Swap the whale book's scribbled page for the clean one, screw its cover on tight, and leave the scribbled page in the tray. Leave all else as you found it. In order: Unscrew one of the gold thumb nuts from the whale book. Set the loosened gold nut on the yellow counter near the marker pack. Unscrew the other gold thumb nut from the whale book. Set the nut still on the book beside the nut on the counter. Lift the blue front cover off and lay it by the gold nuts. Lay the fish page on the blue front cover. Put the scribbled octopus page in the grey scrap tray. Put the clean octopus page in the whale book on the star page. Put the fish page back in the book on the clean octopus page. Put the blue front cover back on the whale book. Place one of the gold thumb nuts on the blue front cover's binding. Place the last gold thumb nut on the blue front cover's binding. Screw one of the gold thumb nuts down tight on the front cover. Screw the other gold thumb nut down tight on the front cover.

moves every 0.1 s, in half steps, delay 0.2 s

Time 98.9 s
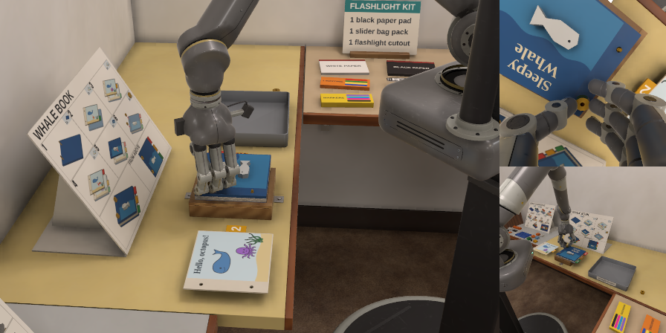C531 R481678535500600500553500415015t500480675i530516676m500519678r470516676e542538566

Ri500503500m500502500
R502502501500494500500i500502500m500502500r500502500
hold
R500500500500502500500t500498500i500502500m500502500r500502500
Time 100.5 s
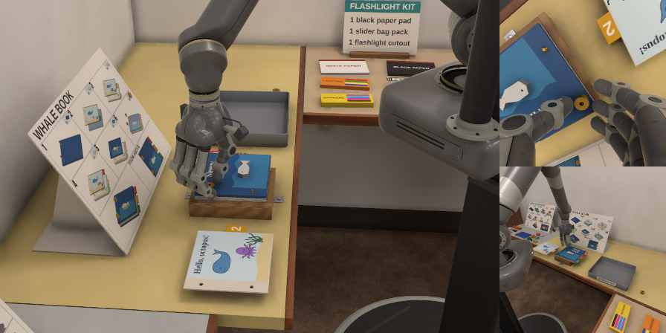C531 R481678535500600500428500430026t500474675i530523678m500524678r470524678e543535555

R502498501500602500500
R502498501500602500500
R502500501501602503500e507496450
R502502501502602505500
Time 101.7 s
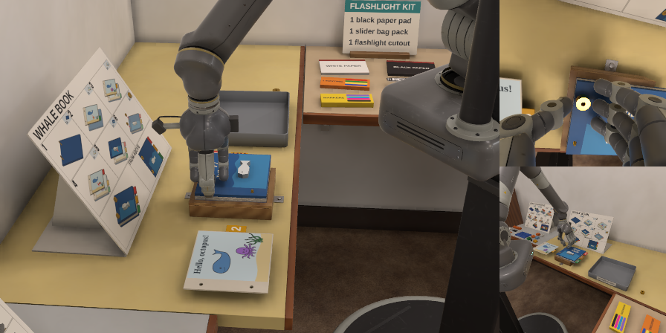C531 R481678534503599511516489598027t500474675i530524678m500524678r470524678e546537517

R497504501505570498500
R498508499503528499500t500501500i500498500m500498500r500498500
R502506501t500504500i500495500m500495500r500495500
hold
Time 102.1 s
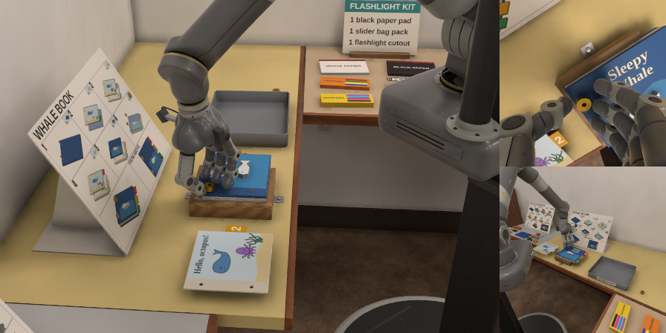C531 R480679534510599512562485577027t500474675i530524678m500524678r470524678e544543510

Rt500504500i500495500m500499500r500495500
Rt500504501m500501500r500496500
Rt500504501
Rt500501499m500497499r500500499
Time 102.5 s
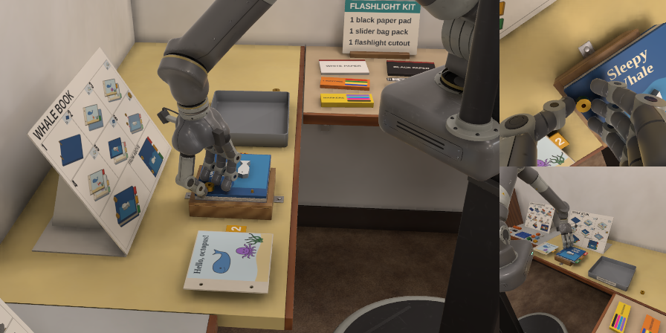C531 R480680534510599512563484576021t500478675i530518678m500522678r470519678e544544510

Rt500503498i500499499m500495499r500499499
R499502502500498500500t500502498
R500500500500468500500t500504499i500497499m500495499r500498500
R503500499500426500500i500498500m500495499
R504500500500404500500t500504499
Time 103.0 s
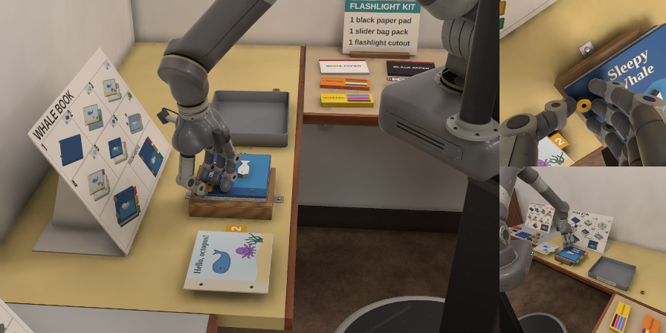C531 R480680534510599512562484577019t500479675i530516677m500522678r470517677e544544510

R504498500500398500500t500504499i500499500m500494499r500499500
R504498500500398500500t500505498i500498499r500498499
R504500502500402500500t500506498m500493498
R502500501500432500500
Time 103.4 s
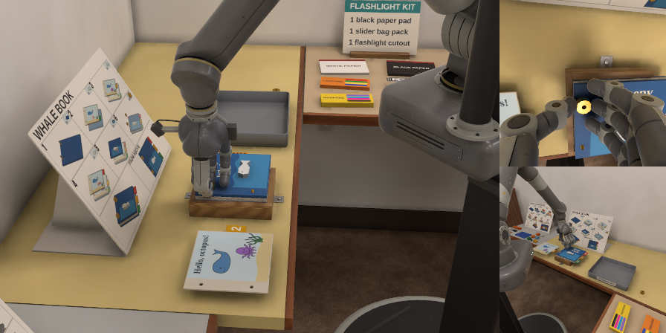C531 R481680534500599516501484599018t500480675i530514677m500521679r470515677e546538515

R504500502500472500500t500506498
Ri500499500r500499500
Rt500503499i500500501m500494498r500500501
Rt500502500i500501501r500501501
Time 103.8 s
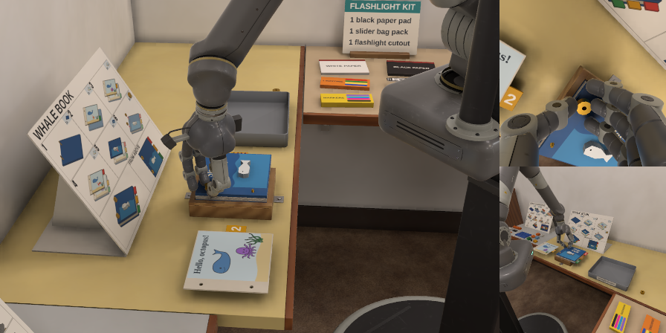C531 R481680534492599514452484586017t500481675i530513676m500521679r470514676e548534522

R500496500t500501500i500502501m500494498
R500492500m500495498r500501500
R502486501
R502478501
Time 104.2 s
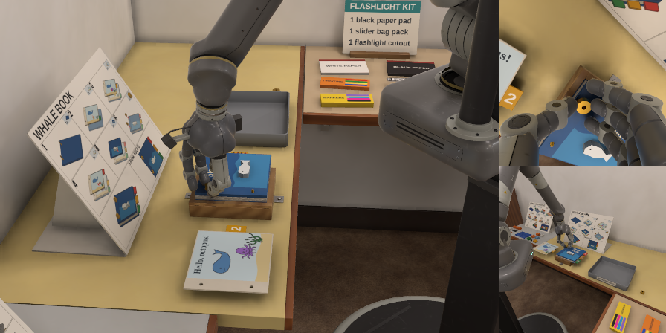C531 R481679534492599514452484586018t500480676i530514677m500521679r470514677e548534522

R500468500m500496499
R500460500t500502499
R500470500t500500501i500502501m500500501r500502501
R500488500t500500501
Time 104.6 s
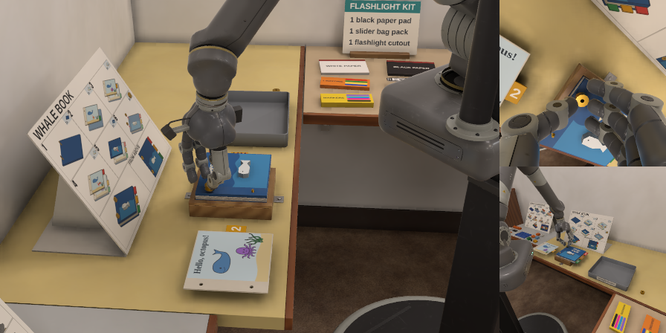C531 R481674534492599514452484586012t500481675i530514678m500517677r470515677e550531522

hold
Ri500501500
hold
Rt500493500i500508500m500507500r500508500
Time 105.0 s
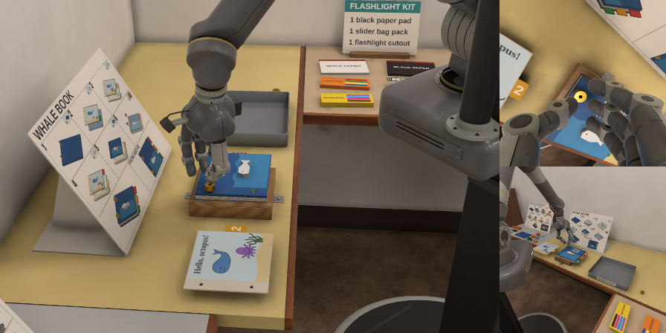C531 R481671534492599514452484586012t500481676i530516678m500517678r470516678e553529523

Rt500492500i500508500m500508500
Ri500507500r500507500
Rm500503500
hold
hold
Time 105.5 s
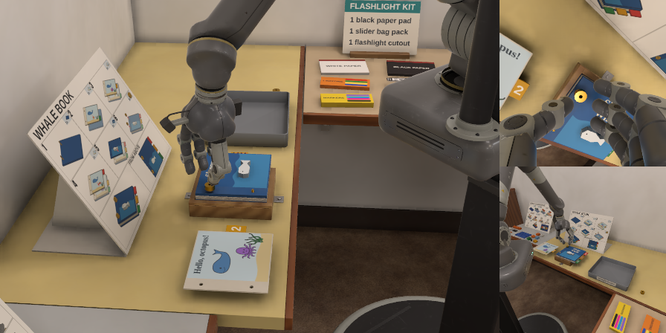C531 R481671534492599514452484586027t500474676i530524678m500524678r470524678e552529523

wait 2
R500518504489500495500
R499536508481500489500
R497536512481500489500
R499524506485500494500
R502512501491500496500
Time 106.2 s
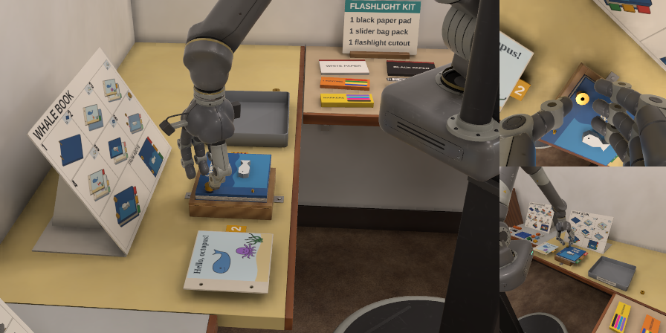C531 R481676535498600505452494587027t500474676i530524678m500524678r470524678e546533531

hold
hold
Rt500505500i500495500m500496500r500495500
Rm500495500
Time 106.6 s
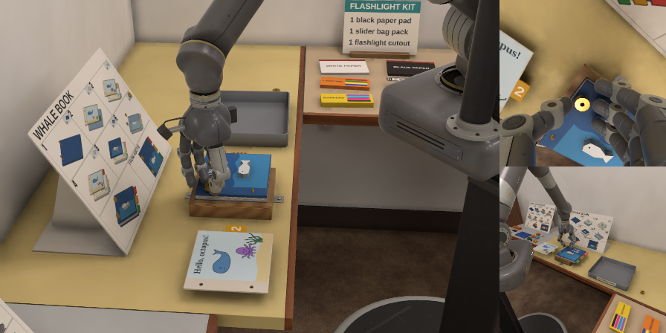C531 R481679535500600500452500588027t500474676i530524678m500524678r470524678e544534534

Rt500506500i500494500m500495500r500495500
Rt500502500i500499500m500499500r500499500
Rt500504498i500498499m500498499r500498499
Rt500507497i500497499m500497499r500497499
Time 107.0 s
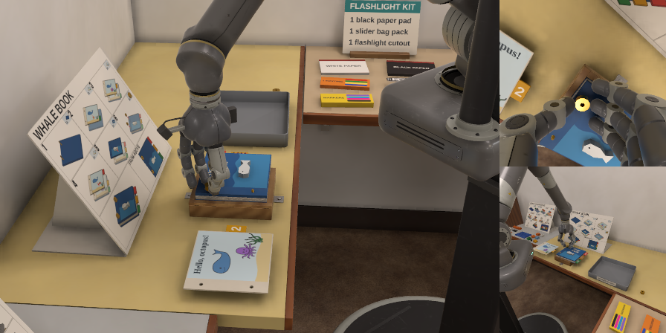C531 R481679535500600500452500588019t500478676i530520678m500520678r470520678e544534534

Rt500508497i500496499m500496499r500496499
Rm500495499
Rt500507498r500497499
Ri500498499m500494498
hold
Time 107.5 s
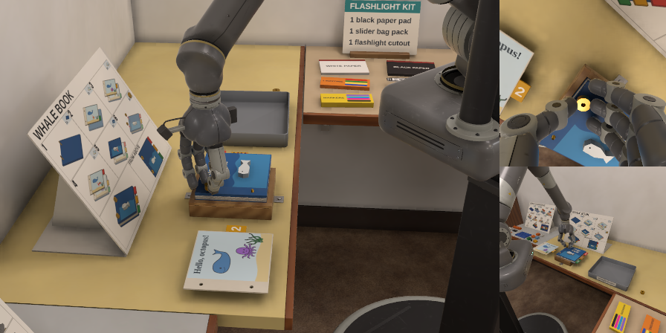C531 R481679535500600500452500588016t500481675i530516677m500520678r470516677e544534534

R499500502500492500500t500505499i500499500
R499500502500452500500
R499500502500408500500
R500500500500390500500t500504498
R502502501500386500500t500504499i500501500m500495499r500501501
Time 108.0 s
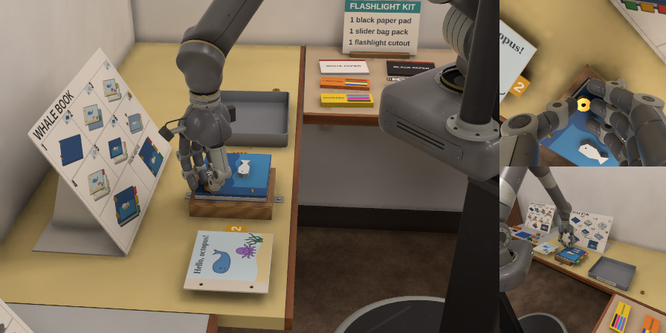C531 R481678535500600500431500572016t500481676i530514677m500520678r470515677e544533538

R500502500500386500500t500502499m500496499
R499502502500388500500m500497499
R501502503500388500500t500501500m500499500r500499500
R498502504500394500500t500499500m500503500r500500499
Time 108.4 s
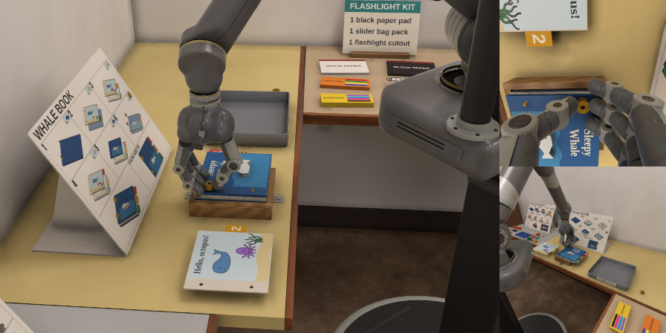C531 R481678535500600500400500503014t500481675i530515677m500519678r470516677e544534545

R497502503500436500500t500498500i500502500m500504500r500502499
R495502502500478500500t500497499i500503500m500506500r500504499
Rt500499499i500503500m500502500
R498500499r500502500
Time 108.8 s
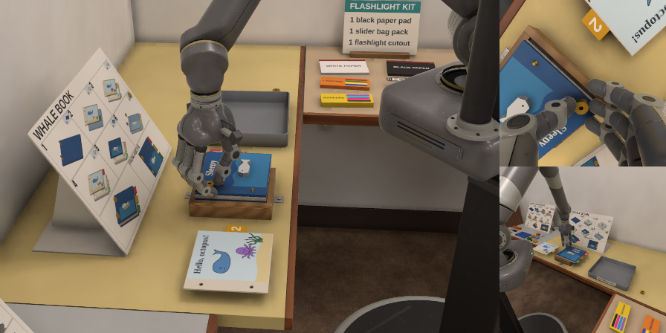C531 R481678535500600500422500437018t500478676i530516677m500520677r470516677e543534553

R500500500500510500500t500499500i500503500m500501500r500502500
R498498504500548500500i500502500
R499496508500588500500
R499496506500606500500
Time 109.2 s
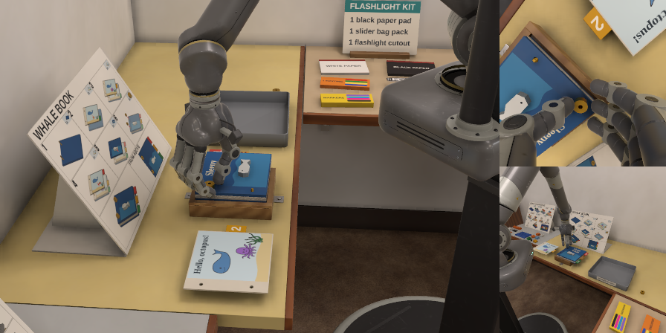C531 R481678535500600500418500442023t500476675i530519677m500523677r470519676e543534552

R501498503499608502500t500499500i500502500r500502501
R502500501500608504500i500503500r500503501
R502500501504608506500t500498501i500503501
R501500498506606507500r500502501
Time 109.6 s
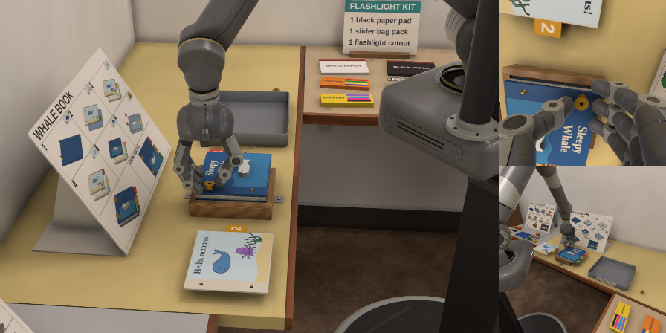C531 R480678536500600500400500509024t500476675i530520677m500523678r470520676e544533546

R502500496506604507500i500502501r500502501
R501500498507604505500
R501500498507606503500
R499502497508608501500
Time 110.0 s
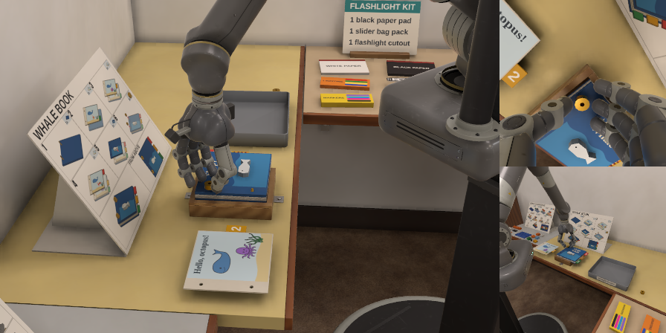C531 R481678536497600504439495579026t500474676i530523678m500523678r470523678e546533533

R499504497509606500500
R496502498510606498500
R496502500508602497500
R498506499505564498500
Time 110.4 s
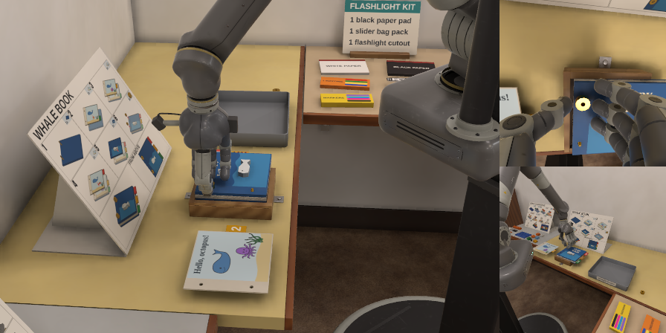C531 R481678536502599511518489598026t500474676i530524678m500523678r470524678e546537518

R500508500503522499500t500504500i500496500m500498501r500497500
Rt500506500i500495500m500496501r500495500
R500502500i500495500
Rt500505500i500495500m500499500r500495500
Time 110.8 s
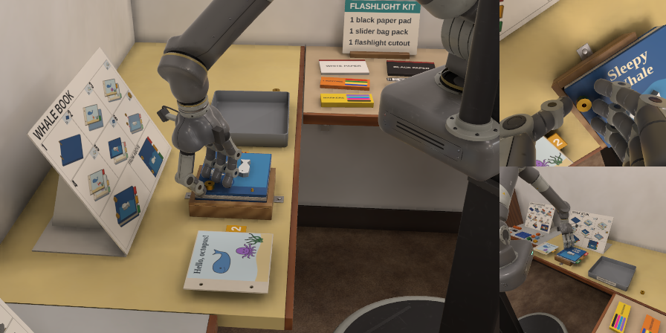C531 R480679536510599512563484576024t500475676i530522678m500523678r470523678e543543511

Rt500502499i500499500m500498499r500500499
Rt500505498i500499499m500496498r500499499
Rt500507497i500498499m500494498r500499499
Rt500507497r500498499
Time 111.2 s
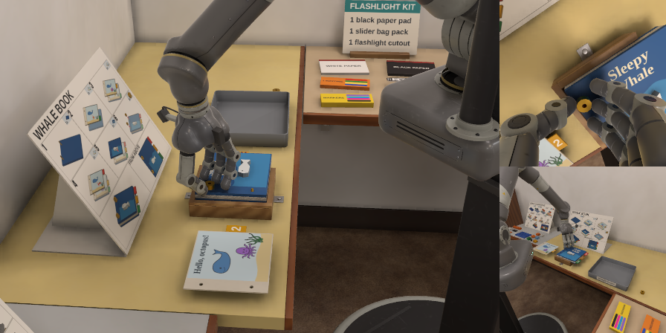C531 R480680535510599512562484577019t500480676i530518678m500522678r470518677e543543511

R499500502500496500500t500507497i500497499m500493498r500497499
R502500501500460500500
R504498500500420500500
R504498500500402500500t500506498r500499500
R504498500500398500500
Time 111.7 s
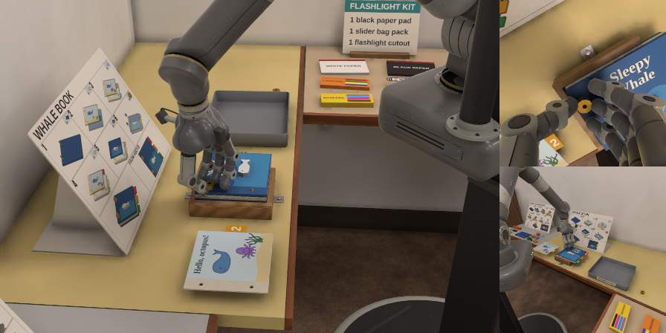C531 R480680535508599513551484584017t500481675i530515677m500522678r470516676e544542512

R506500501500400500500m500493498
R505498502500404500500
R504498502500438500500m500492498
R504500502500478500500
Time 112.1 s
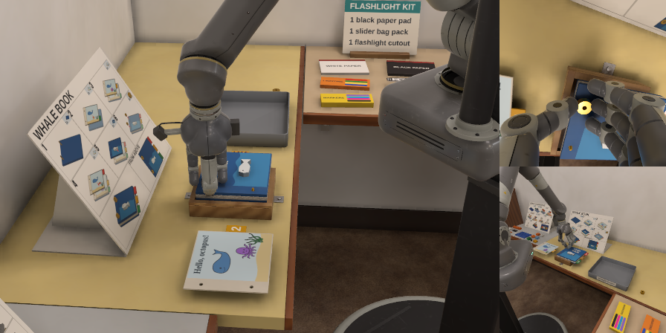C531 R481680535497599515478484596017t500482675i530515677m500522678r470515676e547536519

hold
Rt500504499
Rt500505499m500491497
R502496501
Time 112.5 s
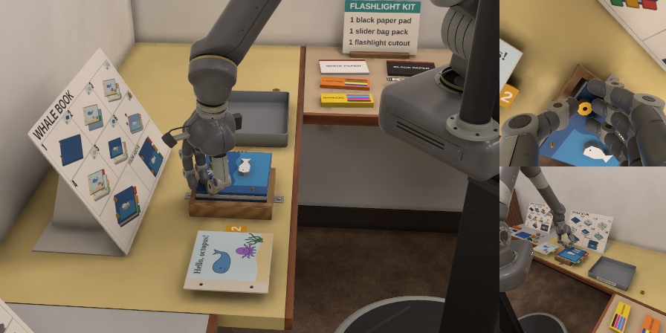C531 R481680535492599514452484586016t500482675i530515677m500522679r470515676e547534523

R502492501i500499500
R502484501r500499500
R500476500
R500466500
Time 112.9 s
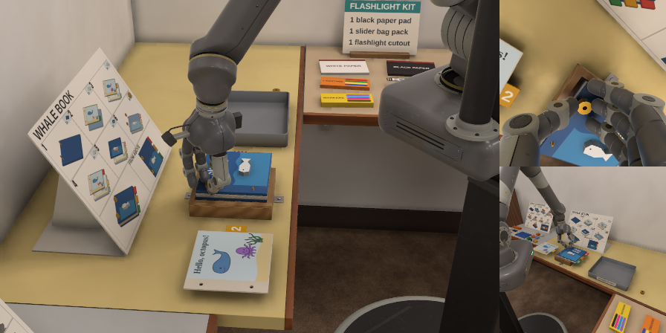C531 R481678536492599514452484586016t500482675i530514677m500522679r470515676e548533524

R500458500m500495499
R500472500t500496502i500503502m500501502r500502502
Rt500495502
Ri500502501
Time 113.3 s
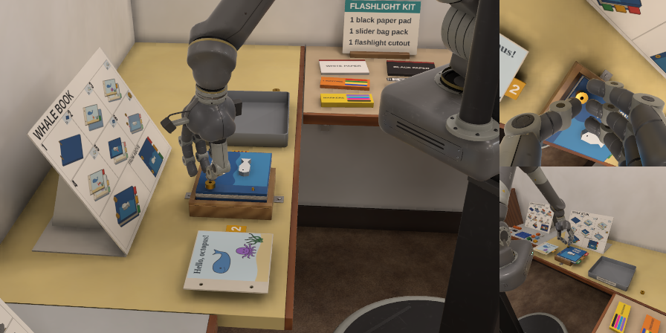C531 R481671536492599514452484586004t500487674i530514677m500514676r470515676e552529524

hold
Rm500501500
R500498500t500490500i500509500m500509500r500509500
R500496500t500493500i500505500m500505500r500505500
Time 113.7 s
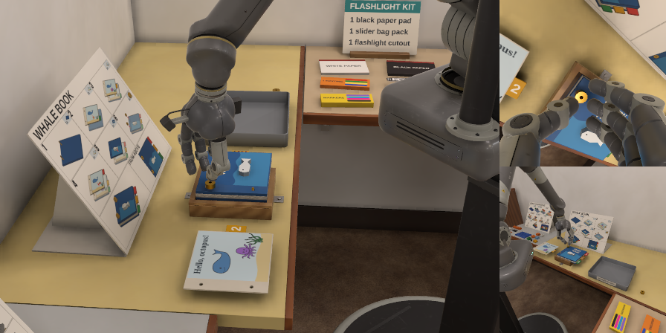C531 R481671536492599514452484586011t500482676i530516678m500516678r470517678e552529524

R501494503495500498500t500493500i500507500m500507500r500507500
R502496505487500494500i500503500m500503500r500503500
R500498509484500493500
R500500509483500490500
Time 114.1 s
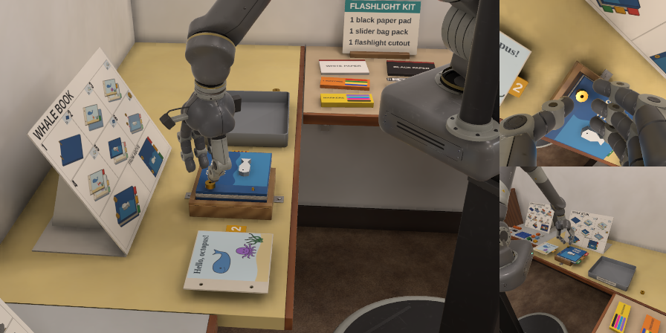C531 R481670536494599511452487587025t500475676i530523678m500523678r470523678e552529526

R500498504486500492500
R501500503493500497500
R502500501
hold
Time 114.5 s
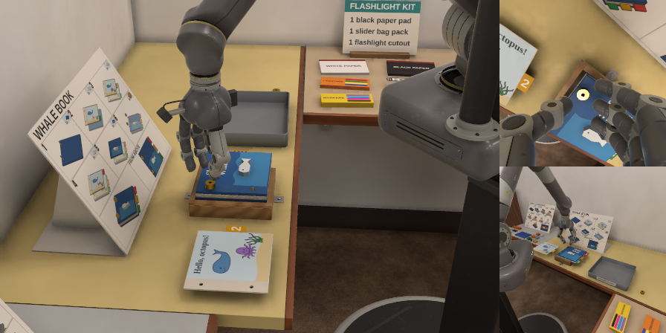C531 R481670537500600500452500588027t500474676i530524678m500524678r470525678e549529535

hold
R500516500505522502500
R501540498514556504500
R500550496516578503500r500499500
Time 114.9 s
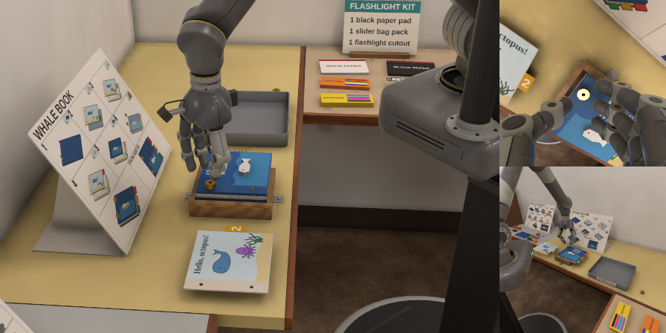C531 R481670537499600501454499589027t500474676i530524678m500524678r470525678e549529535

R497532497514592502500
R498510499511598500500
R498502499509600500500
R496502498508592497500
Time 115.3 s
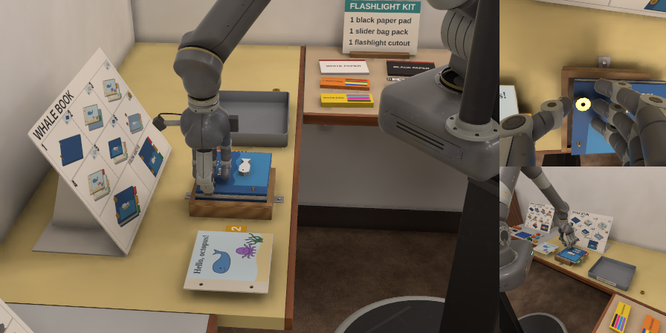C531 R481678537502599511515489598027t500474676i530524678m500524678r470524678e546536521

R498506499505552498500
R500508500502516501500t500505500i500495500m500494500r500495500
R502504501500502500500
Rt500505500i500495500m500494500r500494500
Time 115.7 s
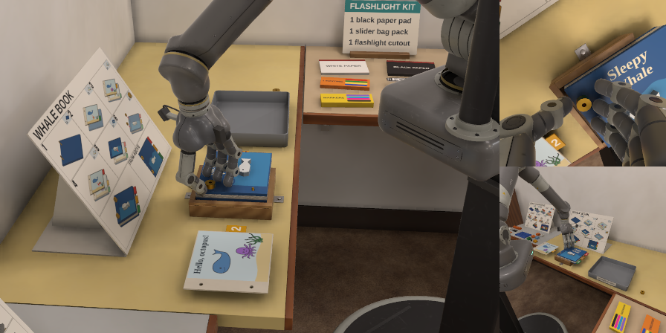C531 R481680536510599512563484576026t500474676i530524678m500524678r470523678e544543512

Rt500505500i500495500m500500499r500496500
Rt500502499i500499499m500497498r500499499
Rt500504498i500499499m500495498r500499499
Rt500507497i500498498m500493498r500498498
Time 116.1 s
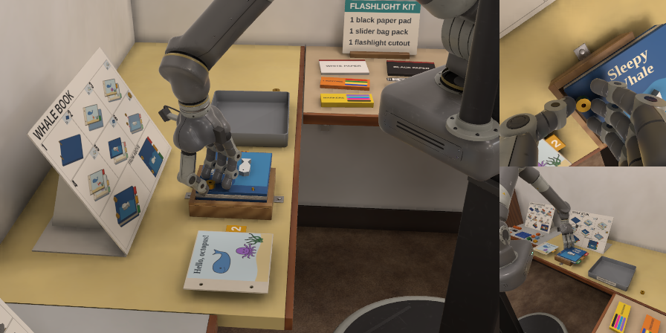C531 R481680536510599512563484576019t500479676i530518677m500521678r470517678e543543512

Ri500498499r500498499
R500500500500490500500i500498500r500498500
R502500501500452500500m500493498r500498500
R504500500500414500500i500499500m500492498
R504498500500400500500t500506498i500499500
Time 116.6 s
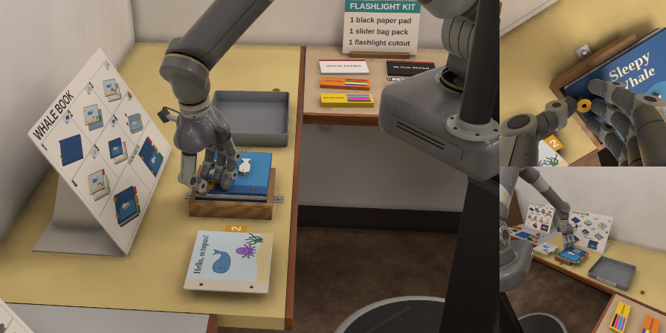C531 R481680536509599513556484581017t500480675i530516677m500521678r470515677e543543512

R504498500500398500500
R502500501500398500500i500499500
R504500502500410500500m500492498r500499500
R504498502500448500500
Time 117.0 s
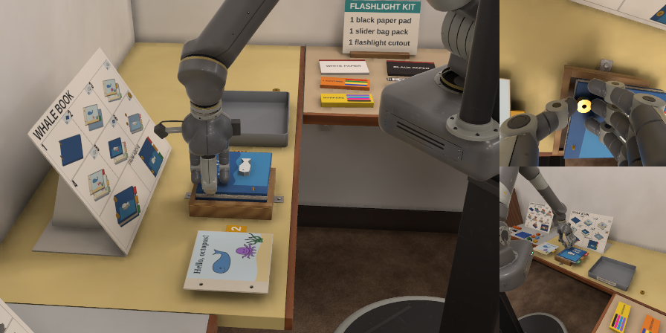C531 R481680536497599516483484597017t500481675i530515677m500521678r470514677e546537518

R502498501500484500500m500491498
R500500500t500505499m500492498
Rt500502500i500501501m500493498r500502501
Rt500501500i500502501
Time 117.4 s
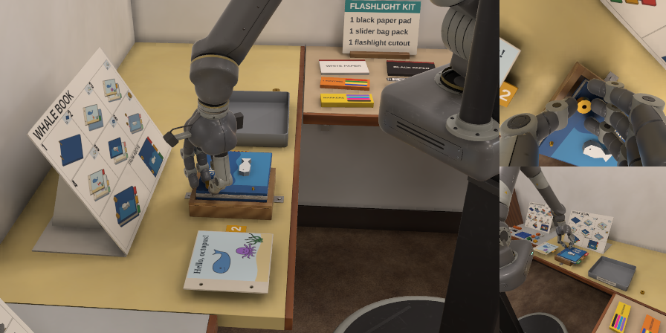C531 R481680536492599514452484586017t500481675i530515677m500521679r470514677e547533524

R500496500
R500490500i500501500m500494498
R502482501
R502474501t500503499
R500466500t500502499m500497499
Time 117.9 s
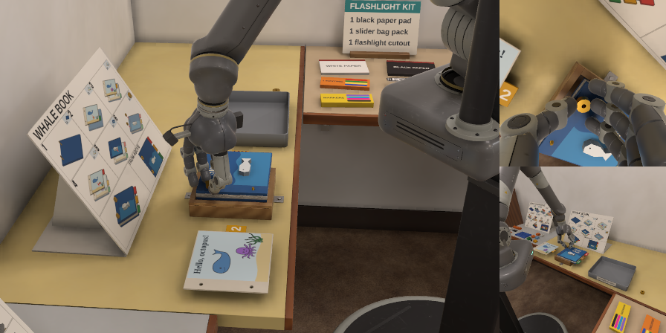C531 R481679536492599514453484587017t500480676i530516678m500521679r470515678e548533524

R500464500t500502500i500499500m500499500r500499500
R500476500t500502500m500499500
Rt500499500i500500501m500501500r500501500
Rt500499501m500501501
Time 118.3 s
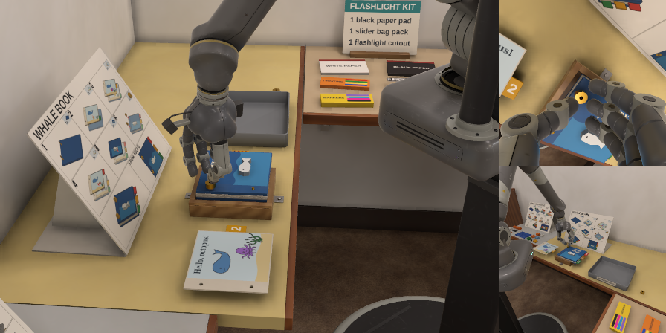C531 R481672536492599514453484587010t500482675i530517678m500516677r470515678e552529525

hold
hold
R500496500t500492500i500507499m500507500r500508500
R500494500498500499500t500496500i500504499m500504500r500505500
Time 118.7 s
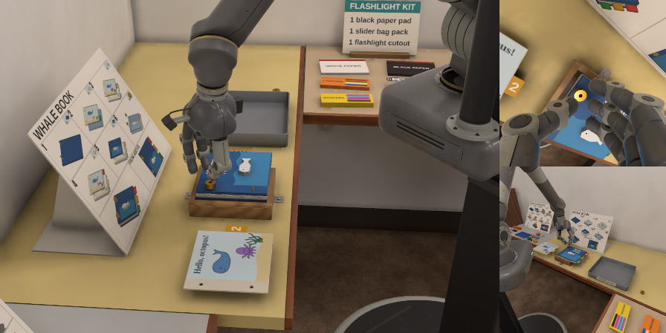C531 R481671536492599514453484587012t500481676i530517679m500517678r470516678e552529525

R501496503493500497500t500493500i500507500m500507500r500507501
R500498504486500492500
R497498507483500490500r500503500
R498498505482500492500
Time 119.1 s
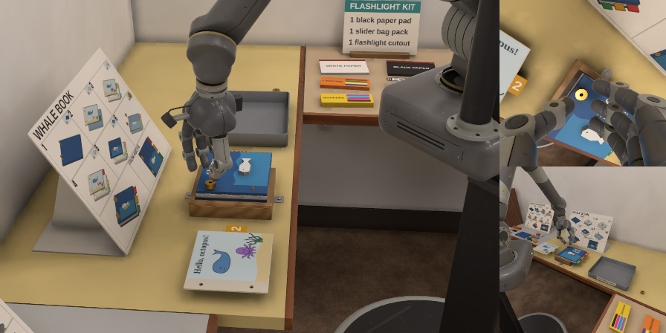C531 R481670537495599509452490587025t500475676i530523678m500523678r470523678e551528529

R499498502487500494500
R500500500
hold
hold
